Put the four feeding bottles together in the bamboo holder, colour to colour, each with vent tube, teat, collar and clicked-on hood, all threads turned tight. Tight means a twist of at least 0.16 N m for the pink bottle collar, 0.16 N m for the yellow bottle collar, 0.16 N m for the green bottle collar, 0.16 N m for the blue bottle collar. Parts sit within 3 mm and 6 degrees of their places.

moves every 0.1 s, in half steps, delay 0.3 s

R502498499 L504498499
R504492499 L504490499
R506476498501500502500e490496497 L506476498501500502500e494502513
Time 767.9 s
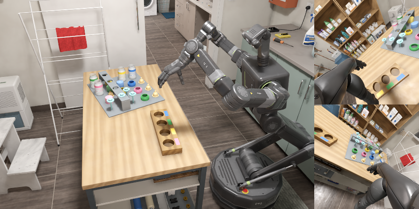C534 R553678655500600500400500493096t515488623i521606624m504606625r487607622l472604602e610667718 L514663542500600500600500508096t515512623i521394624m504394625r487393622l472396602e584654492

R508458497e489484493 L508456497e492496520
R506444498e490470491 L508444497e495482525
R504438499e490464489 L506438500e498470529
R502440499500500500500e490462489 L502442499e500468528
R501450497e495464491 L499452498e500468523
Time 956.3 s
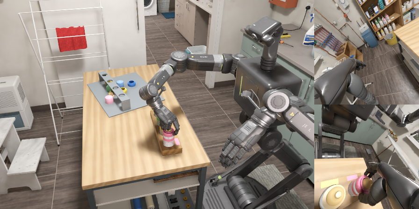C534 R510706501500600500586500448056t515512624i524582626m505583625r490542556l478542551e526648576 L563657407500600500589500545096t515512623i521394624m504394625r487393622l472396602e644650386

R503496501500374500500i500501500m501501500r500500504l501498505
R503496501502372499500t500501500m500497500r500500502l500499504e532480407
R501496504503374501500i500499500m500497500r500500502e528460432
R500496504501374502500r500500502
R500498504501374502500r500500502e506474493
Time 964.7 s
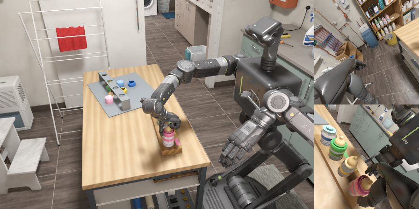C534 R510707500500600499573501568072t514503624i524589625m506591625r490541563l479540557e531647545 L563657407500600500589500545096t515512623i521394624m504394625r487393622l472396602e644650386

R501500502500458500500
hold
hold
hold
R501498504
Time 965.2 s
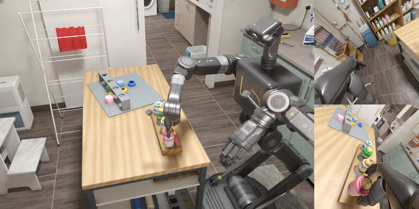C534 R510706501500600500503500600070t515504625i524589625m506589625r490541566l479539559e531644547 L563657407500600500589500545096t515512623i521394624m504394625r487393622l472396602e644650386

Rt500504500i500494500m500495500
hold
Ri500494500m500495500
Rt500503500i500494500m500495500
Rt500504500i500495500m500495500
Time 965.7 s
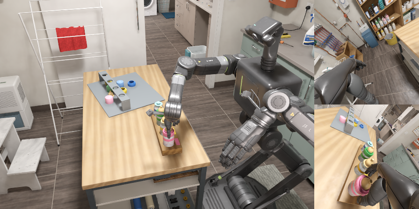C534 R510706500500600500502500600069t515504625i524588625m506588625r490541566l479539559e531644547 L563657407500600500589500545096t515512623i521394624m504394625r487393622l472396602e644650386

Ri500495500m500495500
Rt500504500i500495500m500495500
Rt500499500i500501500m500495500
Ri500501500m500498500
Rt501519498i499491499m500492498r500500499l500500499
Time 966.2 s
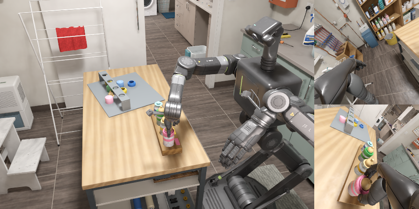C534 R510706500500600500502500600055t515510625i524580625m506580626r490541566l479539559e531644547 L563657407500600500589500545096t515512623i521394624m504394625r487393622l472396602e644650386

Rt503539492i498481497m500484495r500500497l500500497
Rt505552483i498474494m500476491
R501502502500512500500t504550483r500500497
R501512504500536500500t505551481i497472492m499474490r500500497l501500498
R502522506500568500500l501501498e505520479
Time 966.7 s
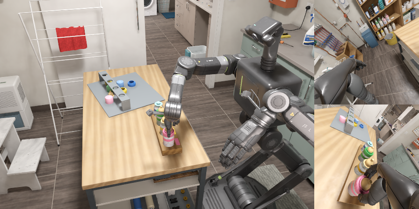C534 R510706500500600500502500600051t515511625i524578625m506577625r490541565l479539558e531644547 L563657407500600500589500545096t515512623i521394624m504394625r487393622l472396602e644650386

R500534506500600500500m499473490r500500497l500501498e504532482
R500538504500620500500t508551481i497473493m499474491r500500497l500500498e500544494
R499536503499628498500e490558519
R497526503499630498500t510552482r500501497l500501498e483544545
R497524503499632498500e477532575
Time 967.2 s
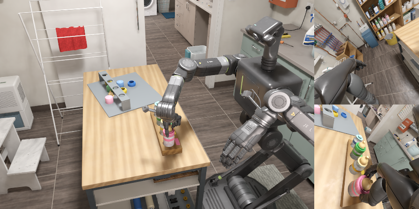C534 R510707501499600500542501591049t511512624i524576625m506576624r490540560l479540555e532646545 L563657407499600500589500545096t515512623i521394624m504394625r487393622l472396602e644650386

R498522505500632500500e474518602
R498522505500632500500t514550483r499501499l500501499e478518624
R498520507499618498500e485516621
R496520508499596498500
R498520507499562498500
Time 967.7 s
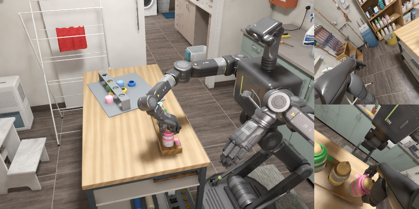C534 R510709500499600500600501505046t503513623i526575624m505575624r491541557l479541552e527653558 L563657407500600500589500545096t515512623i521394624m504394625r487393622l472396602e644650386

R498518507500532500500
hold
hold
hold
hold
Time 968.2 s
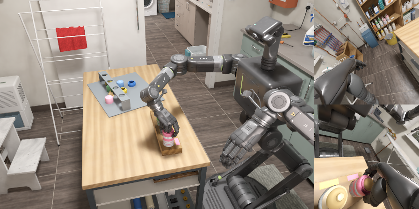C534 R510709500500600499581499441045t500514622i526574624m505575624r490542556l478542551e526653578 L563657407500600500589500545096t515512623i521394624m504394625r487393622l472396602e644650386

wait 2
R498508507t514539491i496482496m500481494r500501499
R498496507t505514499i498494499m500493499r500501500
R498484507t500499500i500501500m500500501r500499500
R498476507502496499500t499499500m500501500r500499500
R501480502500476500500t499499500i500501500m500501500
R503492497501450502500t499499499i500501500m500502499
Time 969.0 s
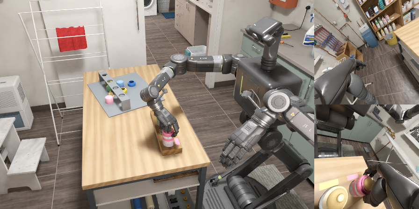C534 R510709500500600499580499440047t500513622i526575625m505576625r490543556l478542551e526653579 L563657407500600500589500545096t515512623i521394624m504394625r487393622l472396602e644650386

R502500495501416502500t502495500i500505500m500506500r500500502l500499501
R501500497501388502500t509491501i499512500m501511500r500499504l500500503
R503500501500374500500t512492502i498513501m501512501r500501505l501498505
R503500503502372499500t511497501m501507500r500499506l500499503
R503498503503370501500i498502500m501502500l501497504e530464408
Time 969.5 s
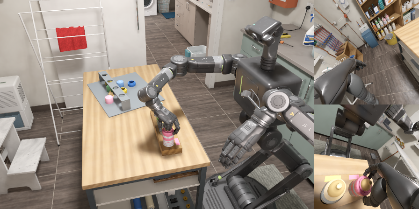C534 R510706501500600500591500459052t500510622i527577625m505578625r490541556l478542551e526652569 L563657407500600500589500545096t515512623i521394624m504394625r487393622l472396602e644650386

R501496504501372502500t503502501r500498503e524450433
R500496504501370502500t502501501r500500502l501499503
R501498504502376499500r500500502e507474489
R501498504503396501500t501501500e498490511
R501498504500424500500e492504518
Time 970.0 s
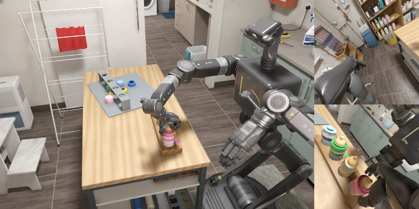C534 R510706500500600499573501569071t513503624i524589625m506590625r490540564l479539557e532647545 L563657407500600500589500545096t515512623i521394624m504394625r487393622l472396602e644650386

R501498502500458500500
R501500502500484500500l500500501
hold
hold
hold
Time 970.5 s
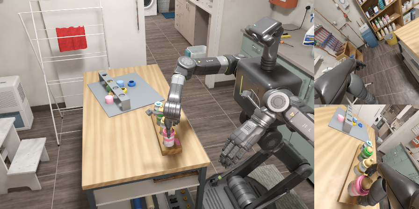C534 R510706501500600500505500600070t515504625i524589625m506590625r490540566l479539559e531644547 L563657407500600500589500545096t515512623i521394624m504394625r487393622l472396602e644650386

Rt500504500i500494500m500495500
hold
Rt500504500m500495500
Rt500504500i500495500m500495500
Rt500504500i500495500m500495500
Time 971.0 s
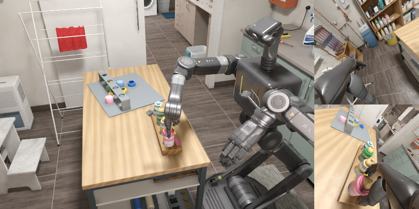C534 R510706501500600500502500600065t515506624i524586625m506587625r490540566l479539560e531644547 L563657407500600500589500545096t515512623i521394624m504394625r487393622l472396602e644650386

Rt500504500i500495500m500495500
Rt500504500i500499500m500495500
Rt500499500m500499500
Rt501518498i499491499m500492498r500501499l500501499
Rt503537491i498481497m499484495r500500497l501500497
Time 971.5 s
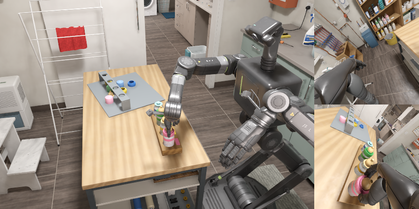C534 R510706501500600500502500600054t515510624i524580625m506580625r490540566l479539560e531644547 L563657407500600500589500545096t515512623i521394624m504394625r487393622l472396602e644650386

Rt505551482i498474494m499476492
Rt505549483r500500497l501500497
R501502504500514500500t505549482i497472493m500474491r500500497l501500497
R502512506500536500500r500500497
R501522508500568500500t505549481r500500497l500500498e504522482
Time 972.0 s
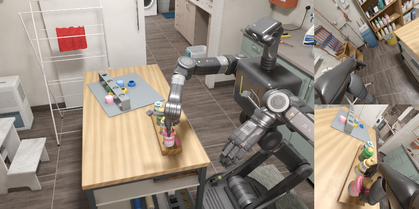C534 R510706500500600500502500600050t515514624i524579625m506579625r490540564l479539557e531644547 L563657407500600500589500545096t515512623i521394624m504394625r487393622l472396602e644650386

R501534508500600500500r500500497l500500498e504534488
R500538506498620501500
R500536504499628498500r500501498l500501498
R500528504499630498500
R498524505499630498500
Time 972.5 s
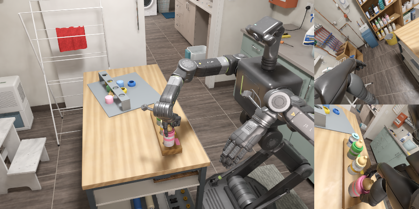C534 R510707501499600500543500591049t510513624i525577625m506578624r490540559l479539554e532646545 L563657407499600500589500545096t515512623i521394624m504394625r487393622l472396602e644649386

R500524504499630498500t510552481m499477493r499501499l500501499
R498522505500632500500
R498522505500610500500e486524612
R498522505499570498500i497476494r500501499l500501499
R497522503499538498500
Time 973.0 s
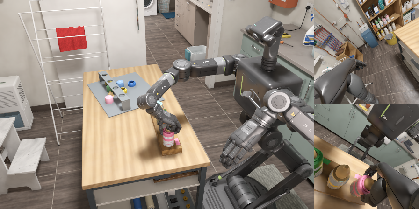C534 R510709501500600500600500494048t507512623i525575625m505577623r490541557l479541552e527653558 L563657407499600500589500545096t515512623i521394624m504394625r487393622l472396602e644650386

R497522503500526500500
R497522503503524501500
R498522505503524501500
R498522505502520499500
hold
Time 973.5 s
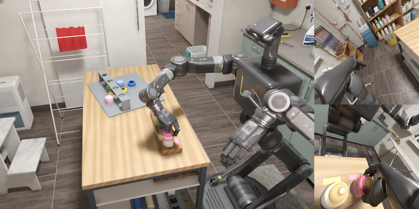C534 R510709501500600499585499448048t504513623i526575625m505578624r490542556l478542551e526655576 L563657407499600500589500545096t515512623i521394624m504394625r487393622l472396602e644650386

hold
hold
R496510506t508527496i497488498m500487498
R496498506t499500500i500499500m500499500
R496486506t500499500i500501500m500501500
R497478503501498502500t500499500i500501500
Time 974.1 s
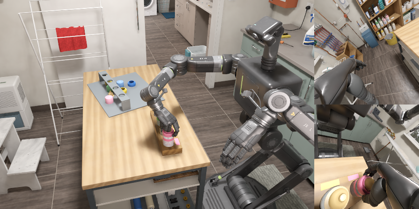C534 R510709501500600499580499440048t503513623i526575625m505578624r490542556l478542551e526654579 L563657407500600500589500545096t515512623i521394624m504394625r487393622l472396602e644650386

R500482500501476502500t501499500i500502500m500501500
R504492494501450502500t500498500i500502500m500502500
R504500492501416502500t505493500i499509500m500509500r500500503l500499503
R500500496500388500500t509490501i498512501m500513501r500499504
R500500500500374500500t509494501i498510500m501510501r500498508l501498506
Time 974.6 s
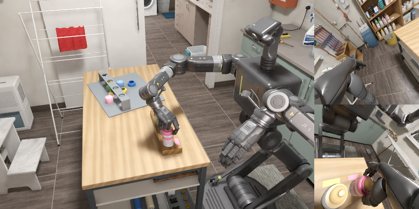C534 R509706501500600500586500448054t503510623i526578625m506580624r490542556l478542551e525653578 L563657407500600500589500545096t515512623i521394624m504394625r487393622l472396602e644650386

R503498501502372499500t506499501i499504500m501503501l501499503e528484387
R503498503503372501500t503502500m501498500l500500502e531460410
R503498503501370502500t502502500i499500500m500497500r500500502l500500502e527446435
R500496506501370502500r500500502
R502498506503376501500e505474492
